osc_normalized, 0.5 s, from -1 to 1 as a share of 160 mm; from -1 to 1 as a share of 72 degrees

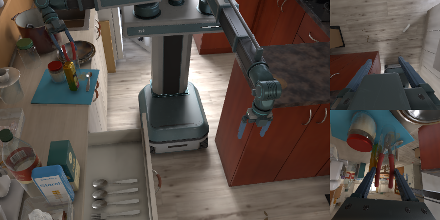R 303 -552 342, 71 41 -57, -50 87 0, 54. L 794 169 241, 0 0 -100, 0 -100 0, 80. Camera 1417 -270 1125, -66 10 -74, 13 99 2

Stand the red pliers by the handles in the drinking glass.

[0.015, 0.014, -0.048, -0.020, 0.023, 0.000, -0.95, 0.000, 0.000, 0.000, 0.000, 0.000, 0.000, -1.00]
